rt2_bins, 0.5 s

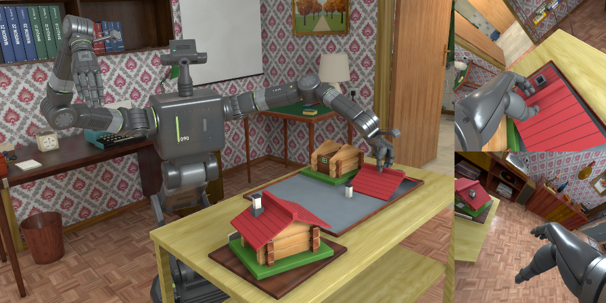R 433 -373 1268, 0 0 -100, 100 0 0, 96, tips 15 -12 123, 21 106 124, 4 106 125, -13 107 122, -28 104 102. L 516 616 883, 0 0 -100, 30 -95 0, 29, tips 15 -25 124, 23 -69 125, 6 -69 126, -10 -41 66, -21 -39 60. Base. Camera 1613 -444 1445, -89 34 -31, 38 92 -7

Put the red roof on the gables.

0 128 128 128 128 128 128 0 128 128 128 128 128 128 128 128 128 128 128 128 128 128 128 128 128 128 128 128 128 201 128 124 128 128 132 128 128 133 128 128 128 128 128 128 128 128 128 128
